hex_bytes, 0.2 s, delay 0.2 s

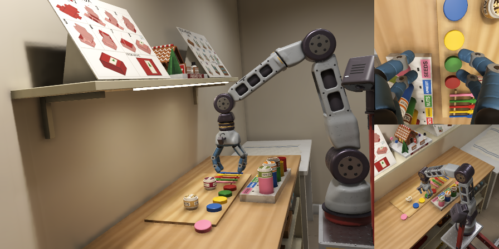R 137 322 1269, 1 100 0, -92 1 40, 66, tips 18 -41 147, 18 41 147, -18 41 146, -18 -41 147. Base. Camera 467, -1 11 99, 100 9 0

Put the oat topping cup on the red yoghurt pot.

92A9C58A180080080078E800800800800800800800800800800800800800800800
